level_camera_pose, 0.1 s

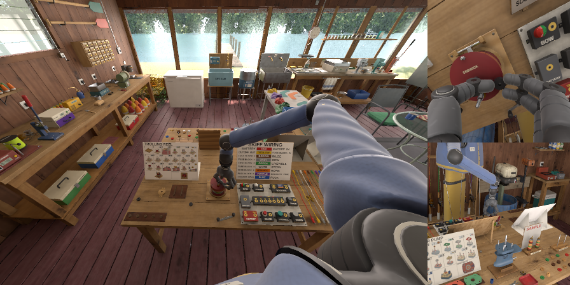R 69 831 564, 0 100 0, 86 0 -52, 14, tips 0 -19 158, 15 17 160, -15 17 160. Base. Camera 935, 0 63 77, 100 0 0
R517708391500600500586500448014t500500500i500500500m500500500 B500500500

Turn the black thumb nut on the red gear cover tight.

R517708391500600500558500419011t500502499i500499499m500499499
